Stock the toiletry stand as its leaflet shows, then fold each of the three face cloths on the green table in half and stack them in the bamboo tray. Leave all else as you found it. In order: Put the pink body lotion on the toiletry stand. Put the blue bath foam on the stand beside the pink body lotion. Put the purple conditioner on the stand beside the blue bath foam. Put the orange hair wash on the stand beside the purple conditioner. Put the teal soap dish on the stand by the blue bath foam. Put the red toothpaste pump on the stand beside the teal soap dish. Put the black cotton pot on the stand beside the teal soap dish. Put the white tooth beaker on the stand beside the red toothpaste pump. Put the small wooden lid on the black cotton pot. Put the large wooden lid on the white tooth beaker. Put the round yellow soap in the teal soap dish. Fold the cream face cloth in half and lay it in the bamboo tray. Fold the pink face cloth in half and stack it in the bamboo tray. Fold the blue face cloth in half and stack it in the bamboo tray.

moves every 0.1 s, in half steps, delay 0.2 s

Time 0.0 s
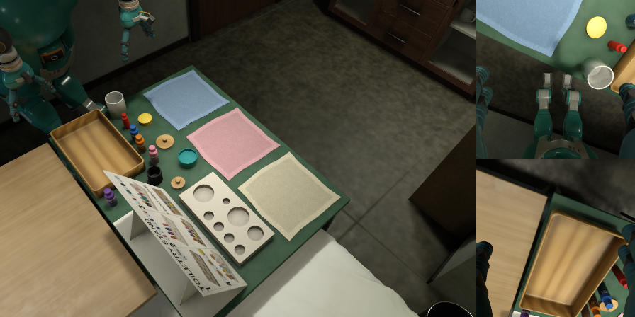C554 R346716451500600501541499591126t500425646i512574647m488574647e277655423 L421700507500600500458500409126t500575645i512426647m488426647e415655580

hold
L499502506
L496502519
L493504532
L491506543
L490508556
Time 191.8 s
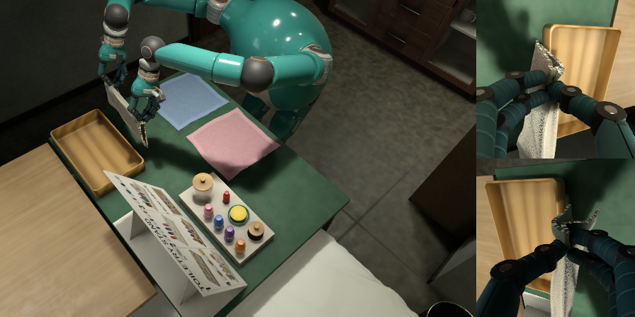C554 R398718474472592473567539563000t500504642i512520646m488519646e410684561 L429718439471592473432460439000t500501644i512482644m488486646e517663432

R440508444489500513500 L443508441489500513500
R442512443489500513500 L443510441487500513500
R445516447489500513500 L446514445487498513500
R448516452489502513500 L452516449489498513500
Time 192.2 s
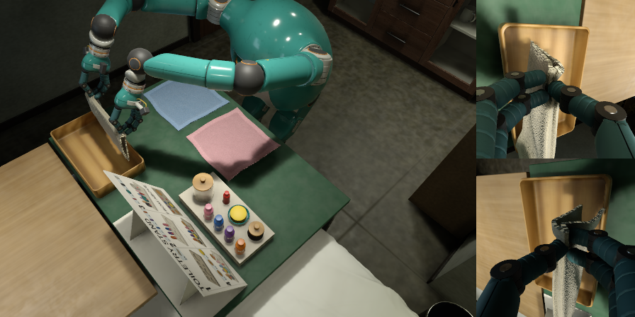C554 R385719461464587465563550560000t500504643i512520646m488519646e411687554 L416719426463586466436450442000t500501644i512482644m488486646e511669435

R456516459488502511500 L459516456490500510500
R461518464490500510500 L465516463492500508500
R467516471494500508500 L470516468494500508500
R472514476493500506500 L475514473494500508500t500483490
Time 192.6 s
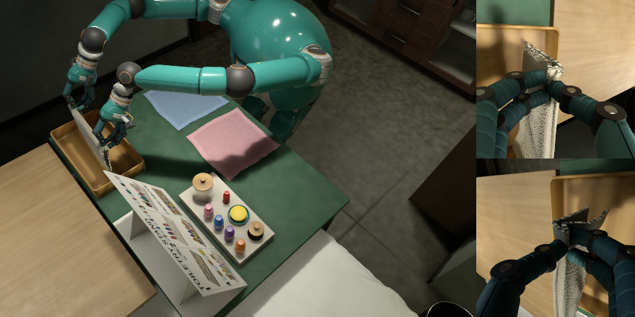C554 R374723451457581459558559555000t500504643i512520646m488519645e412691547 L406722417456580460440441446000t500501644i512483644m488486646e506676439

R480510482495500505500 L483510477495500505500
R487508487497500505500 L488508484497500503500
R492504494 L494504491
R496502499498502500500
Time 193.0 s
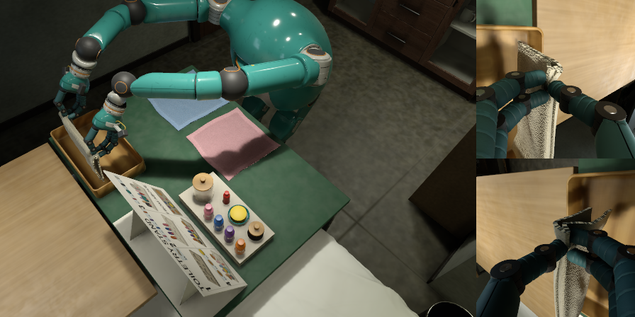C554 R369726446454577456556563554000t500504643i512520645m488519645e413693544 L401725412453577457443437448000t500501644i512483644m488486646e503680442

hold
L502500498
hold
R500500502
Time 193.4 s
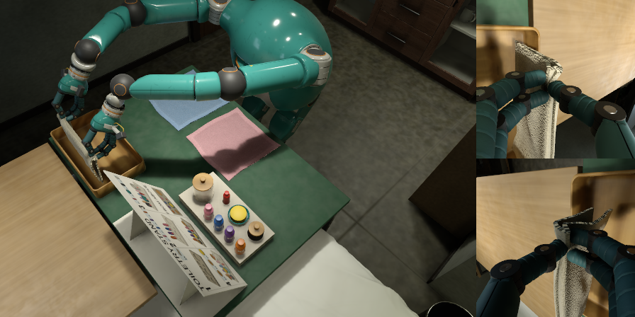C554 R368726445454576455555564553000t500504643i512520645m488519645e413693544 L400725411452577457443436448000t500501644i512483644m488486646e502681443

hold
hold
hold
hold
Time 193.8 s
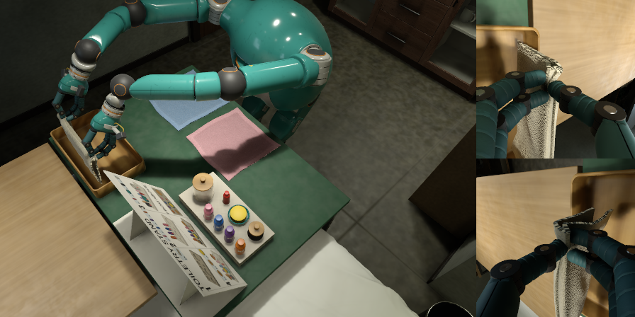C554 R368726445453576455555564553000t500504643i512520645m488519645e413693544 L400725411452577457443436448000t500501644i512483644m488486646e502681443

hold
hold
R495504497498500502500 L496504499497500503500
R488508492497500505500 L491508498495500505500
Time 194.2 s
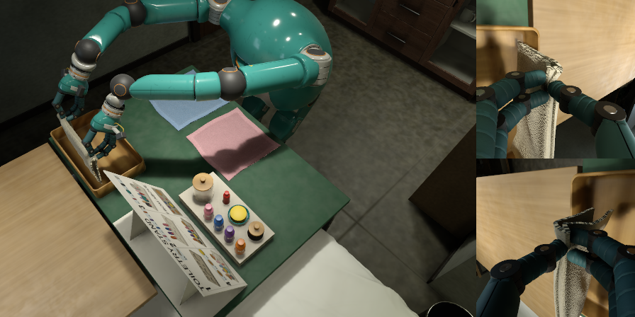C554 R368726445453576455555564553000t500504643i512520645m488519645e413693544 L400725411452577457443436448000t500501644i512483644m488486646e502681443

R483512489495500505500 L485514499495500505500
R483514488495500505500 L484516500495500505500
R483520488495500505500 L484522502495500505500
R485524489495500505500 L488524501495500505500
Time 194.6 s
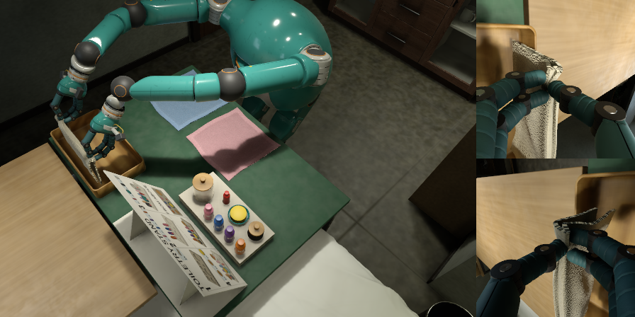C554 R365728444451574454553567551000t500504643i512520645m488519645e413695543 L398727411450574455445433450000t500501644i512483644m488486646e501683444

R492526494 L495526503
R502526502 L502526510498500502500
R512522509 L509522514
R516516517 L516516515500500500500
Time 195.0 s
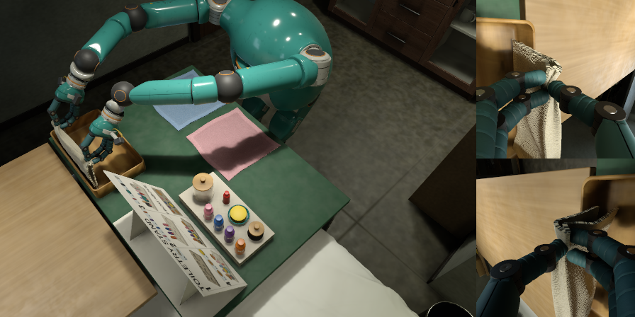C554 R363733442449571452552570549000t500504643i512520645m488519645e413698542 L396733411448571453447430452000t500501644i512483644m488486646e501685444

R519512518 L516510517
R519512518 L516510517502500498500
R516508515 L515508513
R513508511502500498500 L512506509
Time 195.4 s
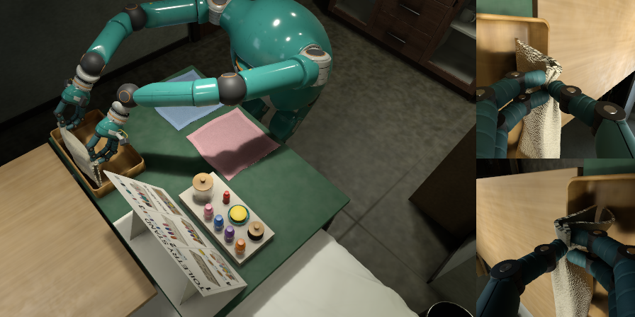C554 R366736445449571452552570549000t500504643i512520645m488519645e412699548 L399736415448571453447430452000t500501644i512483644m488486646e504683440

L507504505502500500500
hold
hold
hold
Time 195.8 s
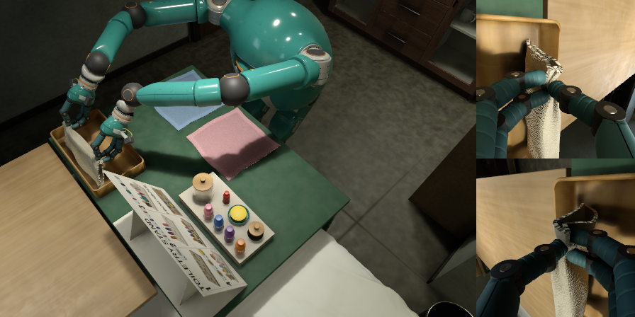C554 R369738447450572452552569550000t500504643i512520645m488519645e411700549 L401737416449572453447431452000t500501644i512483644m488486646e505682438

hold
R505504505 L503504505
R510508510502500500500 L508508508502500498500e500492500
R512510516 L510510510
R516512517502500498500 L513512513502500498500
